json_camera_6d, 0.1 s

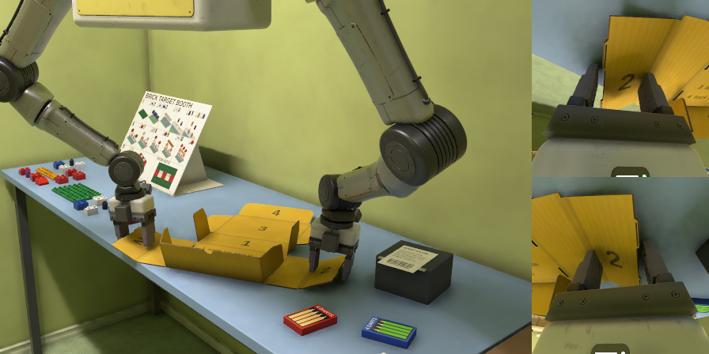R 137 194 1280, -9 95 30, 93 19 -31, 60. L -309 147 1439, 7 97 24, 93 2 -36, 59. Base. Camera 556, 1 -96 -27
{"right": {"position": [0.137, 0.194, 1.280], "rotation": [0.349, -0.251, 0.903, 0.933, 0.188, -0.308], "gripper": 0.060}, "left": {"position": [-0.309, 0.147, 1.439], "rotation": [0.349, -0.252, 0.903, 0.934, 0.017, -0.357], "gripper": 0.059}, "base": [0.000, 0.000, 0.000]}

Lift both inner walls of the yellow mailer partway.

{"right": {"position": [0.128, 0.194, 1.284], "rotation": [0.349, -0.251, 0.903, 0.929, 0.223, -0.297], "gripper": 0.060}, "left": {"position": [-0.301, 0.149, 1.436], "rotation": [0.349, -0.249, 0.903, 0.930, -0.022, -0.366], "gripper": 0.059}, "base": [0.000, 0.000, 0.000]}
